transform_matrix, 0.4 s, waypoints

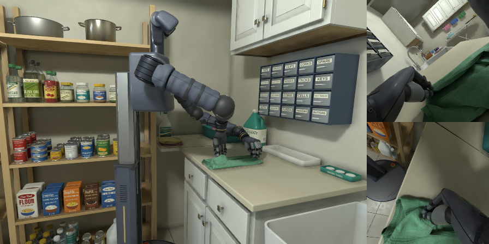R 374 70 944, 5 -54 -84, -9 83 -55, 0, tips 14 42 125, 22 48 125, 4 47 126, -13 47 121, -28 49 109. L 584 116 936, 21 -50 -84, -33 77 -54, 0, tips 14 -41 126, 22 -53 126, 4 -52 127, -13 -47 122, -28 -49 109. Base. Camera 288 -1078 1286, -9 99 -13, 100 10 1
right matrix: -0.995 -0.092 0.047 0.374 -0.103 0.833 -0.544 0.070 0.011 -0.546 -0.838 0.944; gripper: 0.000; thumb: 0.014 0.042 0.125; index: 0.022 0.048 0.125; middle: 0.004 0.047 0.126; ring: -0.013 0.047 0.121; little: -0.028 0.049 0.109
left matrix: -0.918 -0.334 0.214 0.584 -0.397 0.773 -0.496 0.116 0.000 -0.540 -0.842 0.936; gripper: 0.000; thumb: 0.014 -0.041 0.126; index: 0.022 -0.053 0.126; middle: 0.004 -0.052 0.127; ring: -0.013 -0.047 0.122; little: -0.028 -0.049 0.109
base: 0.000 0.000 0.000

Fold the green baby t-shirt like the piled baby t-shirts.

right matrix: -0.995 -0.092 0.047 0.375 -0.103 0.832 -0.545 0.071 0.011 -0.547 -0.837 0.945; thumb: 0.016 0.055 0.120; index: 0.021 0.043 0.123; middle: 0.004 0.045 0.124; ring: -0.013 0.049 0.122; little: -0.028 0.051 0.109
left matrix: -0.918 -0.334 0.215 0.584 -0.397 0.772 -0.496 0.116 0.000 -0.541 -0.841 0.937; thumb: 0.016 -0.057 0.120; index: 0.020 -0.044 0.123; middle: 0.005 -0.047 0.124; ring: -0.013 -0.049 0.122; little: -0.028 -0.051 0.109
